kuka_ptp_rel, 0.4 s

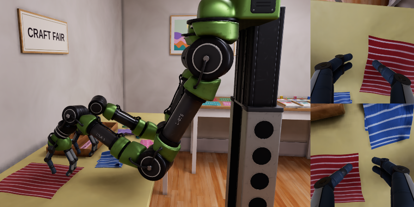R joints -11 15 106 -12 -82 -164, 592 -143 887, 0 0 -100, -99 13 0, 46, tips 0 -32 146, 12 31 147, -12 31 147. L joints -18 21 98 -9 -79 -168, 615 64 887, 0 0 -100, 100 -7 0, 46, tips 0 32 145, 12 -31 147, -12 -31 147. Torso joints 578. Base. Camera 194 970 1326, 6 -98 -18, -100 -6 1

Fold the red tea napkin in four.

R: PTP_REL {A1 0.85, A2 4.28, A3 -8.16, A4 0.39, A5 3.96, A6 0.05}
R: GRIP(46.5)
L: PTP_REL {A1 1.32, A2 4.54, A3 -9.00, A4 0.69, A5 4.60, A6 -0.52}
L: GRIP(46.3)
